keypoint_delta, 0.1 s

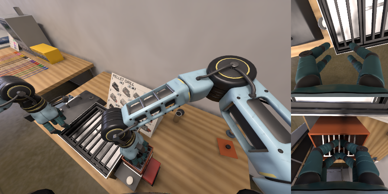R -21 453 105, 27 96 -10, 48 -5 88, 0, tips 19 -7 130, 19 7 131, -19 5 130, -19 -5 130. L -387 422 220, 0 100 0, 70 0 -72, 44, tips 19 30 131, 19 -30 131, -19 -30 131, -19 30 131. Base. Head 0 47. Camera 662, 0 73 68, 100 0 0

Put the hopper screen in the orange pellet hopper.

R500500500t500504498i500493497m500494497r500506497 L500500500503500496497500503t500499500i500500500r500500500 B500500500
